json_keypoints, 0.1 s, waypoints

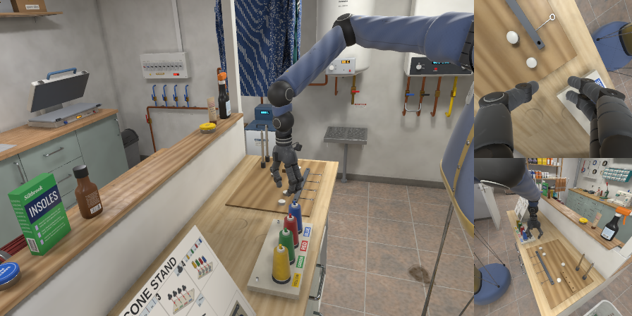R 631 -316 989, -1 0 -100, -78 62 1, 53, tips 0 -38 177, 15 36 178, -15 37 178. Base. Camera 376 784 1600, 35 -85 -39, -94 -35 -7
{"arm": {"points": [633.0, -315.8, 1108.6, 659.9, -338.3, 988.3, 602.9, -293.4, 989.0], "thumb": [0.0, -38.4, 177.1], "index": [15.2, 36.5, 178.3], "middle": [-15.2, 36.8, 178.5]}, "base": [0.0, 0.0, 0.000]}

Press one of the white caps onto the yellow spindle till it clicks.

{"arm": {"points": [649.7, -352.5, 1074.0, 678.2, -373.7, 953.9, 619.5, -331.6, 954.2], "thumb": [0.0, -38.5, 177.1], "index": [15.2, 35.9, 178.2], "middle": [-15.2, 36.8, 178.4]}, "base": [-0.1, 0.1, 0.000]}
